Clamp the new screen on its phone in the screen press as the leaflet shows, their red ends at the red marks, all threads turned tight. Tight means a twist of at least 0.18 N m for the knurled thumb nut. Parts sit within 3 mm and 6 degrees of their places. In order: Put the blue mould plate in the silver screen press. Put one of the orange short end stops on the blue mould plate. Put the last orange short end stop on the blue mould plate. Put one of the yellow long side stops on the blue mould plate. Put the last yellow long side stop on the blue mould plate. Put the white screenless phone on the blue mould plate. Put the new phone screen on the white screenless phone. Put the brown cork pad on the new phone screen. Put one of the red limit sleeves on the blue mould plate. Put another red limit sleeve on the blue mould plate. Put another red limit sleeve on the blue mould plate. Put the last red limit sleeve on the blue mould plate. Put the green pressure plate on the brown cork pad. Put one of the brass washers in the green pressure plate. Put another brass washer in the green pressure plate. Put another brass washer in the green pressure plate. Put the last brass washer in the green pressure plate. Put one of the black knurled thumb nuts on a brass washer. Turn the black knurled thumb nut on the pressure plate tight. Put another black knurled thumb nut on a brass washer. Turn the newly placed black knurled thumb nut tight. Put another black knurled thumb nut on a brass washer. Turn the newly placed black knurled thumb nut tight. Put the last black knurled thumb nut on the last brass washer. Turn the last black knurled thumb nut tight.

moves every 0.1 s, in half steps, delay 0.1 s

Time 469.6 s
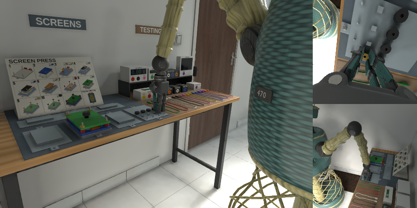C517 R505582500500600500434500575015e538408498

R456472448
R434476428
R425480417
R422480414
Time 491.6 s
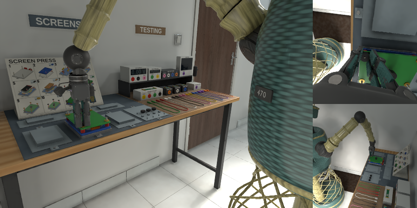C517 R432572425500600500451500587020e493412444

R500498500500516500500
R500498500500516500500
R502498499500516500500
R502498499500516500500
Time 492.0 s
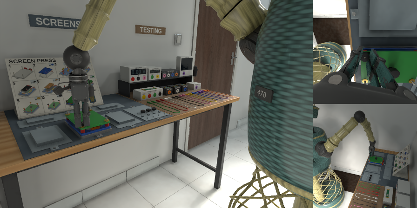C517 R432572425500600499461501592020e493412442

R500498500500516500500
R500500500500496500500
hold
hold
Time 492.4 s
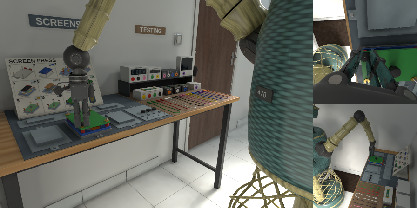C517 R432572425500600499464501593020e493412441

hold
hold
R502500499500498500510
R500500500500498500509
R500498500
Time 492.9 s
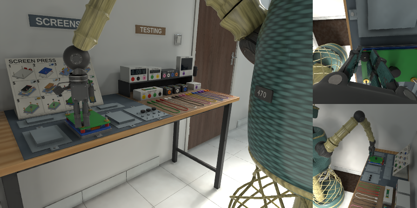C517 R432572425500600499463501593030e493412441

hold
R502494499
R504484502
R513474516500498500500
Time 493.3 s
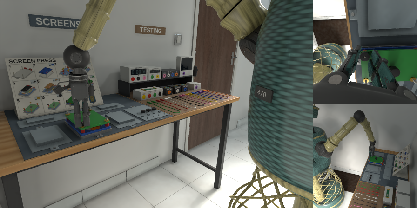C517 R432571425500600499463501593029e493411442

R533476548500494500500
R556484578500490500500
R565494597500486500500
R569500601500486500500
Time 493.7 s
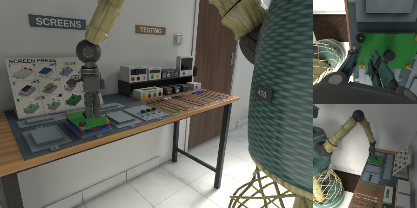C517 R439567435500600499459501591029e500407450

R573504603502486499500
R574508605502486499500
R573514603502486499500
R573520603502486499500
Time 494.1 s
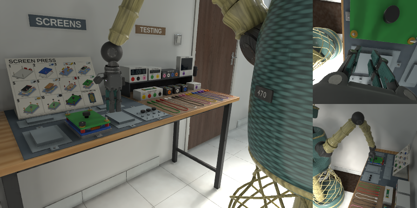C517 R455568457500600499449501586029e511404467

R572522601503486500500e546510573
R570522600503486500500e548512572
R565520594502488499500e546512563
R557518583502490499500
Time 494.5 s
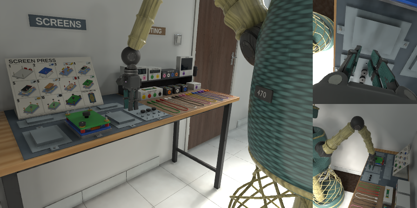C517 R473573482500600499439500579029e523406484

R547514568502490499500
R536508551502492499500
R523506535
R512502518503498500500
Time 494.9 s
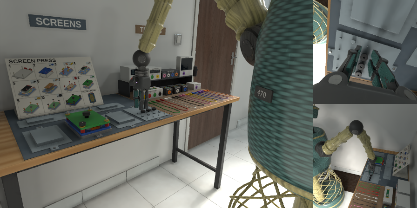C517 R482576494500600499434501575029e532409495

R505500506
hold
hold
R500500500
